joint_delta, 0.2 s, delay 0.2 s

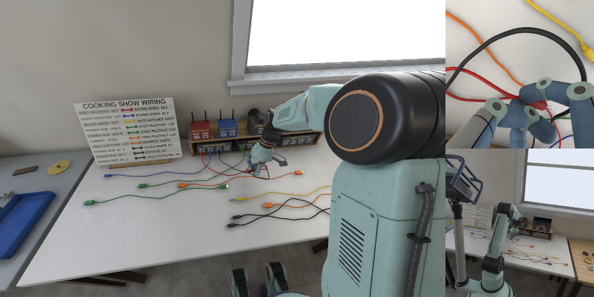R joints 6 18 102 14 57 -113, 435 3 55, -10 19 -98, -15 97 21, 15, tips 0 28 102, 9 3 131, -8 2 131. Torso joints 164. Base. Head -8 45. Camera 61 199 596, 70 -10 -71, -14 -99 0

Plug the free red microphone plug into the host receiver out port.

R440465507478464741485t500500500i494500496m507500496 E500500
